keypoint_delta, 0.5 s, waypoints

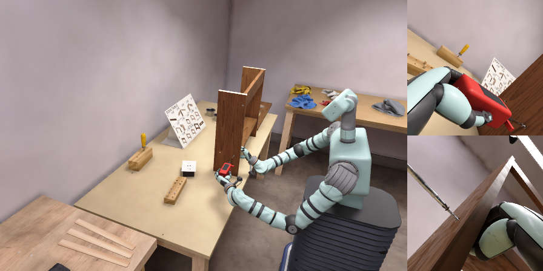R 221 914 1504, -93 10 36, -9 -100 4, 12, tips 13 24 104, 18 49 105, 1 49 105. L 153 911 1283, 27 0 96, 96 0 -27, 37, tips 13 -16 105, 17 -67 106, 3 -65 106. Base. Camera 1787, 2 47 88, 100 -4 0

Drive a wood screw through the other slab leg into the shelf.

R500499500500488500502513499t508545470i497470481m503483490 L502500504486499503514499495t503474492i500503500m500513497 B500500500
